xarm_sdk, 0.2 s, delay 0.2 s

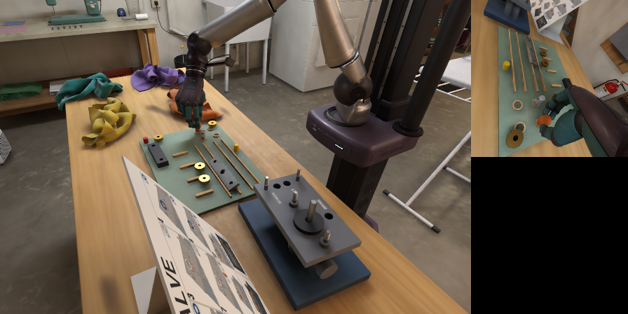R 532 -163 47, 0 0 -100, 64 77 0, 15, tips 15 31 124, 23 61 125, 6 60 125, -10 40 59, -21 40 54. Base. Camera 793 585 492, -38 -71 -59, -89 46 1
arm.set_servo_cartesian([531.9, -163.1, 47.1, 180.0, -0.1, 140.1])
arm.set_gripper_position(132)
arm.move_thumb(15.4, 30.5, 124.4)
arm.move_index(23.3, 61.2, 125.5)
arm.move_middle(5.9, 59.8, 125.4)
arm.move_ring(-9.6, 40.3, 59.1)
arm.move_little(-20.8, 40.4, 53.8)
base.move(0.0, 0.0, 0.0)

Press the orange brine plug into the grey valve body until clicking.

arm.set_servo_cartesian([529.5, -141.6, 79.3, 180.0, -0.2, 142.8])
arm.set_gripper_position(0)
arm.move_thumb(15.5, 38.3, 122.4)
arm.move_index(22.7, 58.0, 124.6)
arm.move_middle(6.5, 55.4, 123.5)
arm.move_ring(-9.6, 40.8, 57.3)
arm.move_little(-21.1, 41.0, 51.5)
base.move(0.0, -0.2, 0.0)
